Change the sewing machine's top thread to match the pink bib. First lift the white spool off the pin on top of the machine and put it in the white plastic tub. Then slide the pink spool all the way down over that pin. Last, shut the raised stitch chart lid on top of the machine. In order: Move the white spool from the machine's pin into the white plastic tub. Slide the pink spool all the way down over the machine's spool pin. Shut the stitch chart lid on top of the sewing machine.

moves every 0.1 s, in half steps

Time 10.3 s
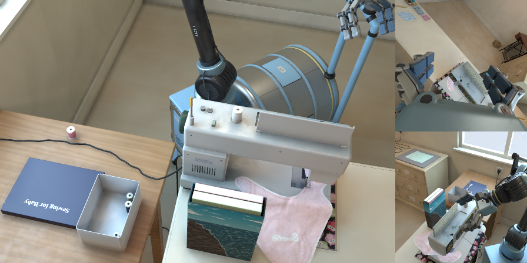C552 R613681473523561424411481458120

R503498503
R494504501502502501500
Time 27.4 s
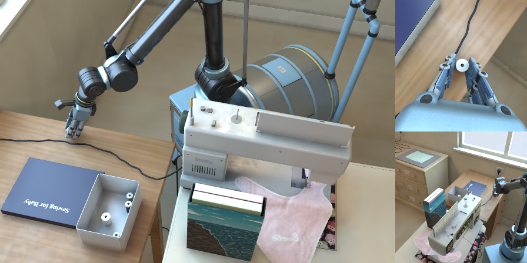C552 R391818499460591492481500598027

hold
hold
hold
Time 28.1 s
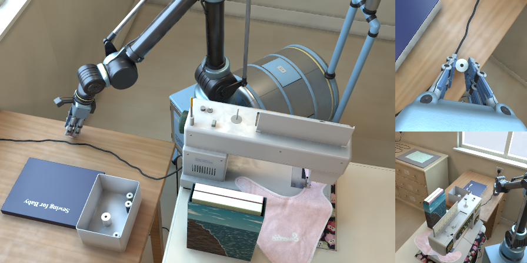C552 R391814499460591492481500598027

R502414501
R504396501
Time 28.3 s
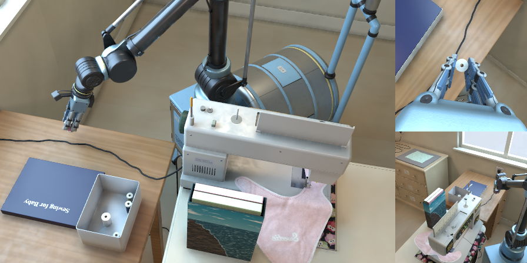C552 R391805499460591492481500598027

R506386502
R510382503
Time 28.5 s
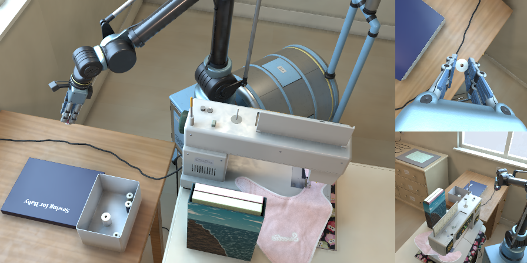C552 R391794499460591492481500598027

R515382504
R517382504
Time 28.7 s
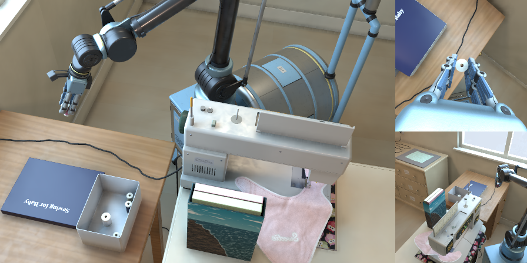C552 R392785499460591492481500598027

R519382505
R522384505
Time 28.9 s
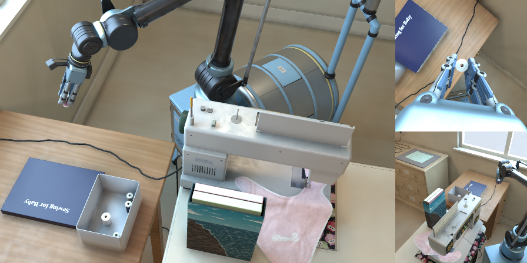C552 R395770500460591492481500598027

R525384505
R529386503499498502500
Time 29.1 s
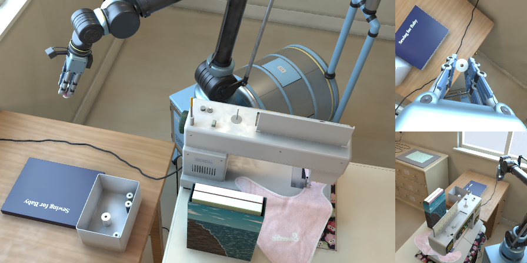C552 R397759500460591492481500598027

R534386502
R545392498500494500500
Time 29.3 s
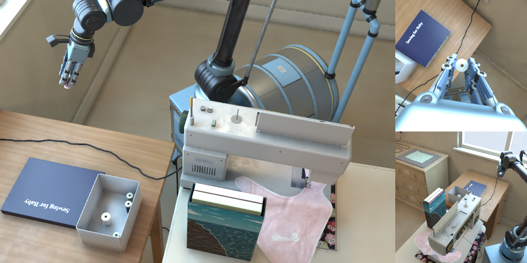C552 R401748500460591492480500598027

R556396494500490500500
R570406487500484500500
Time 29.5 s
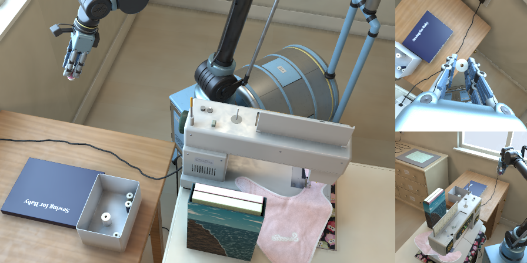C552 R405741500460591491478500597027

R582418482499482502500
R593434475499478502500
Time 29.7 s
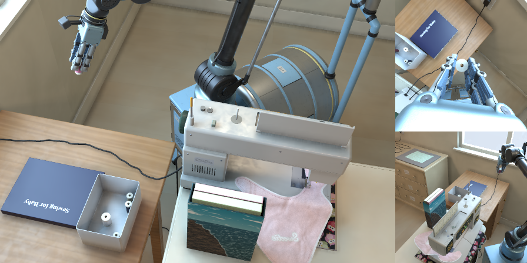C552 R415731498461591488470500595027

R601448471500474500500
R606462468498470499500
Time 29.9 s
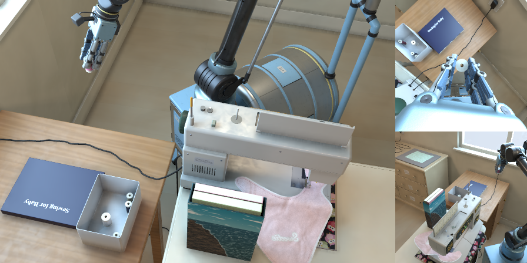C552 R422727495461591486464499593027

R612474465498468499500
R614482464498468499500
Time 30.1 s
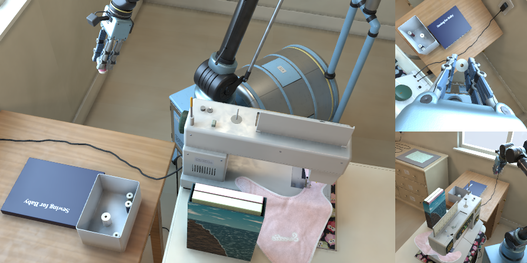C552 R436724491463591481452500588027

R616488463498468499500
R616490463498468499500
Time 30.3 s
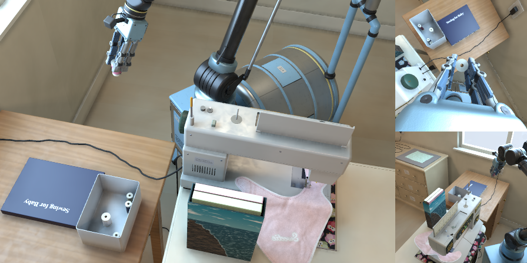C552 R447723487466591477443499582027

R615488460498468499500
R615488460498468499500
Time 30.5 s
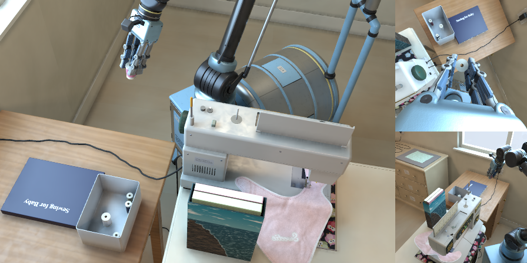C552 R457722484468591473435499576027

R617488461500466497500
R617490461500466497500
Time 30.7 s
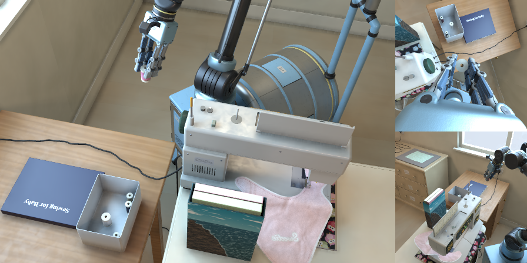C552 R469721480471591470427499568027

R617490461500468497500
R618490462498468499500
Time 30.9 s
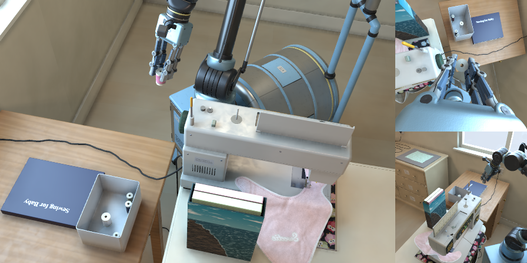C552 R480720476474591468420499560027

R618490462498466499500
R617490461500466497500
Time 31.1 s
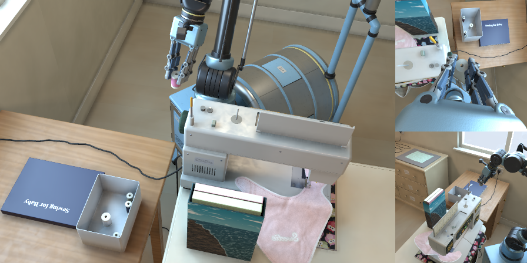C552 R491719473478591465414499551027

R617490461500468497500
R618490462500468497500
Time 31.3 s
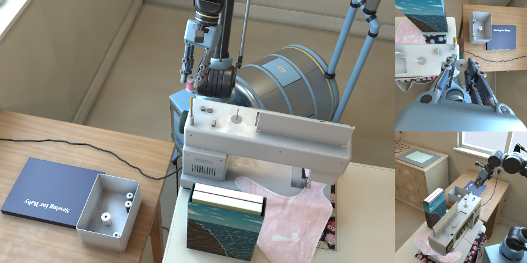C552 R499718470481591463410499544027

R620490464500466497500
R620490461500466497500
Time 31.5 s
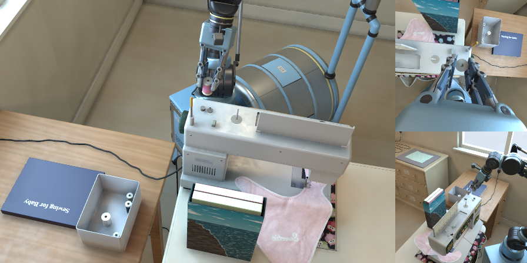C552 R510717466485591461406499534027

R617494464500468497500
R603510468500472497500
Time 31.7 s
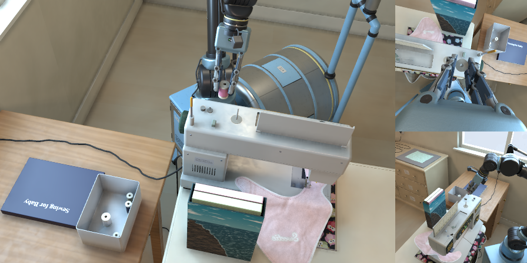C552 R523717461490591460402499521027

R581528476500478497500
R551536485501486498500
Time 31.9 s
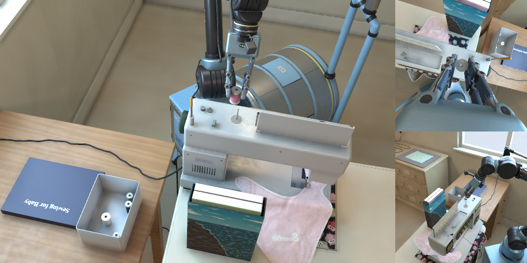C552 R530720459494591459401500515027

R525532495
R510520498
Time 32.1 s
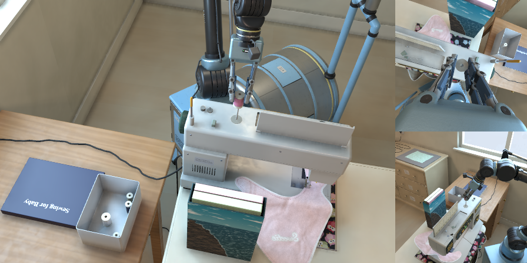C552 R531723459494591459401500513027

R504508501
hold
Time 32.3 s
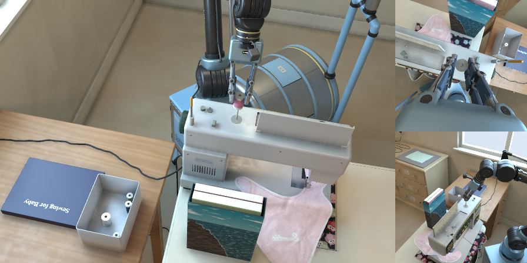C552 R531724458495591459401500513027

hold
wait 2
R506500502
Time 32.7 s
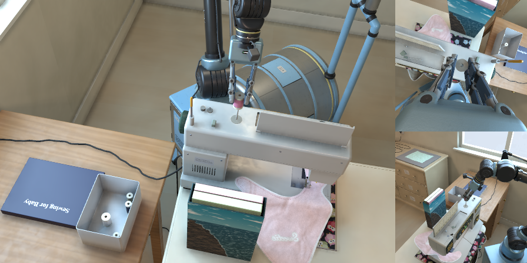C552 R531724458495591459401500513027

hold
R506500502
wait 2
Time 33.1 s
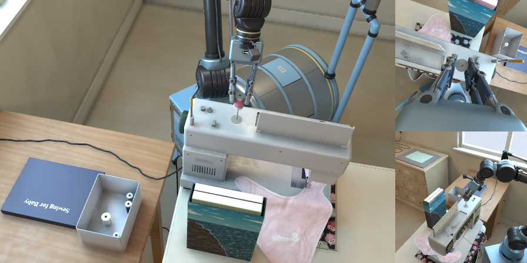C552 R532724459495591459401500513027

R504502501
R507504501
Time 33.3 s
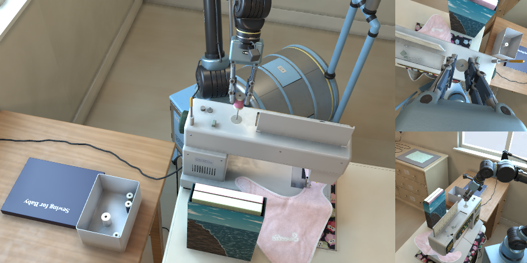C552 R532724458495591459401500513027

R507506501
R507508501
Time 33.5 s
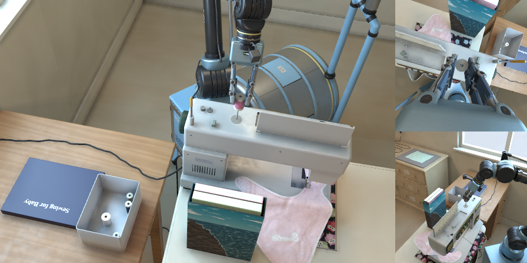C552 R532725458494591459401500513027

R504510501
R504512501
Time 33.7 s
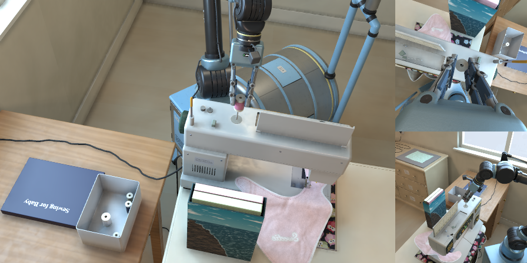C552 R532726458495591459401500513027

R503512503
R504512501
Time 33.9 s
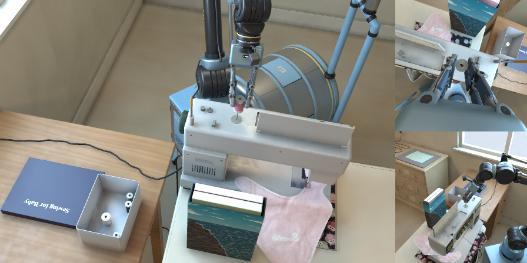C552 R532727458494591459401500513027

R504510501
R504510501
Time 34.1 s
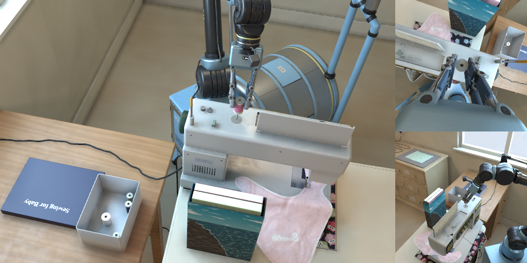C552 R532729458494591460401500513027

R504510501
R504512501
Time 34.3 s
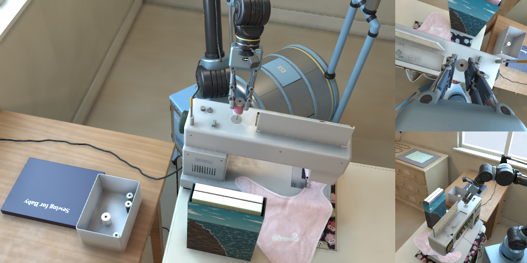C552 R532730458494591459401500513027

R504512501
R504512501
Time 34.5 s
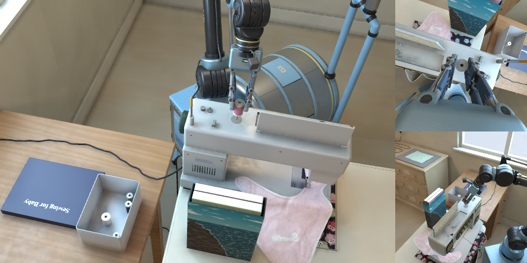C552 R532731458494591459401500513027

R504512501
R504512501
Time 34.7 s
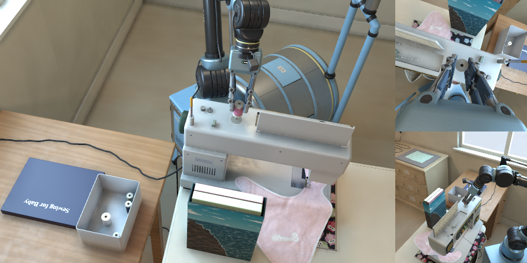C552 R532733458494591459401500513027

R504510501
R504510501
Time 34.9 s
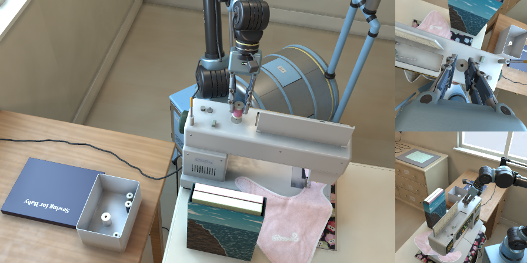C552 R532733458494591459401500513027

R504510501
R504512501
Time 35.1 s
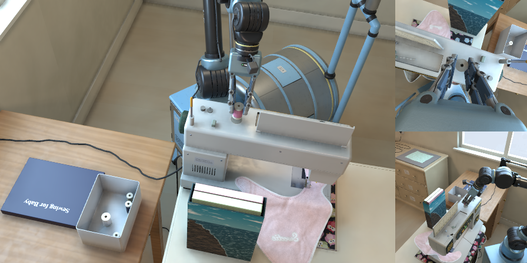C552 R532735458494591459401500513027

R504512501
R504512501
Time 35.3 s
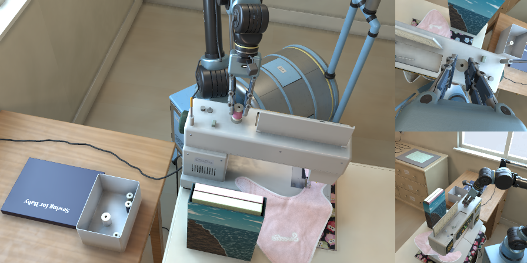C552 R532736458494591459401500513027

R504512501
R504512501
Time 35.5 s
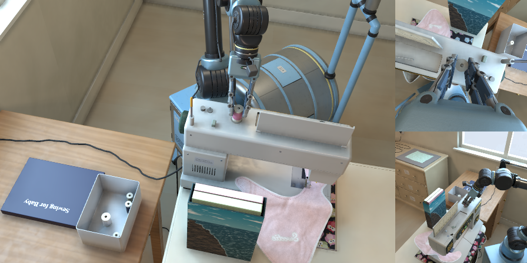C552 R532737458494591459401500513027

R504512501
R504510501
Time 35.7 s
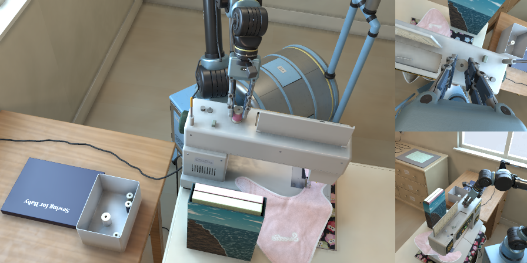C552 R532738458494591459401500513027

R504512501
R504498501
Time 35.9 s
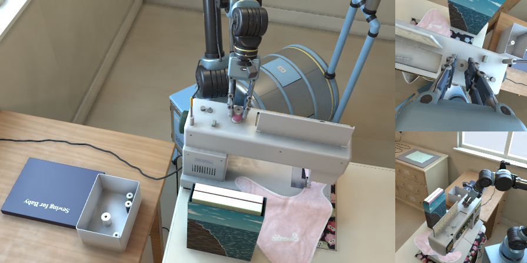C552 R532739458495591459401500513027

R504498501500500500500
hold
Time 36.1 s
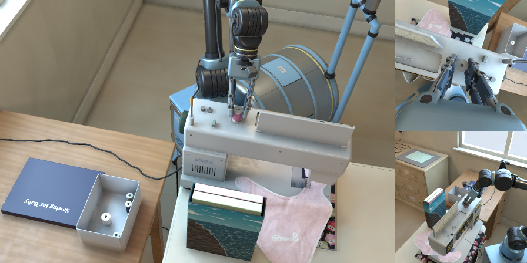C552 R532738458495591459401500513027

hold
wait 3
R504498501500500500515
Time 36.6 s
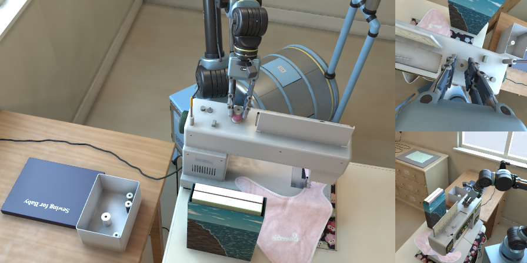C552 R532738458495591459401500513027

hold
hold
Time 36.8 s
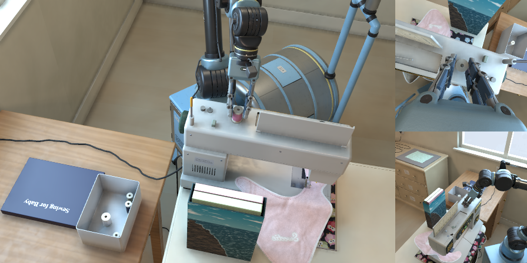C552 R532738458495591459401500513039

hold
hold
hold
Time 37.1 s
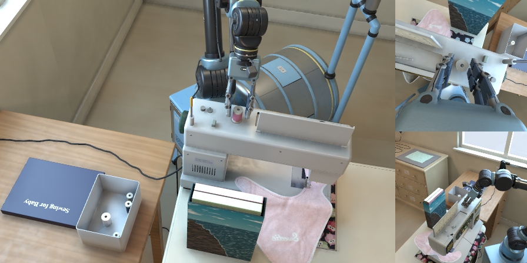C552 R532738458495591459401500513042

R504482501
R504462501
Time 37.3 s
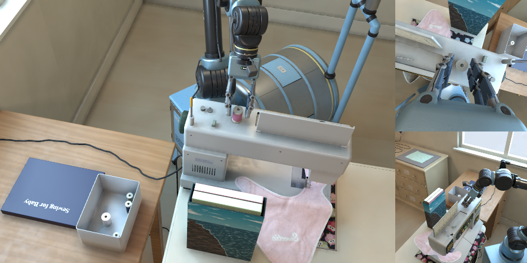C552 R532738458495591459401500513042

R504434501
R510414498500500500491
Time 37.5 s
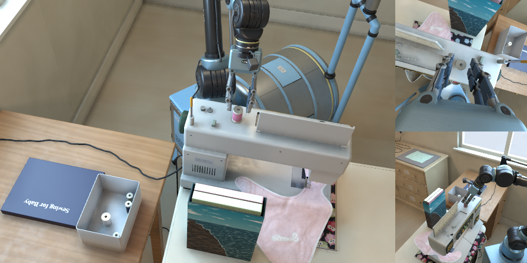C552 R532729458495591459401500513042

R528406482
R550416461499500502477
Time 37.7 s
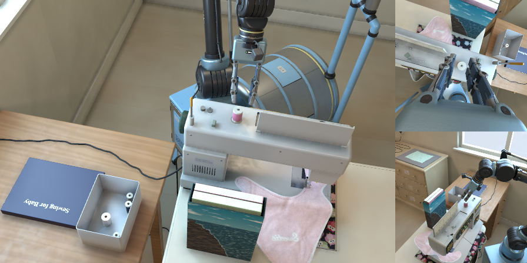C552 R535720456495591459401500513029

R572448440
R588478427499500502486
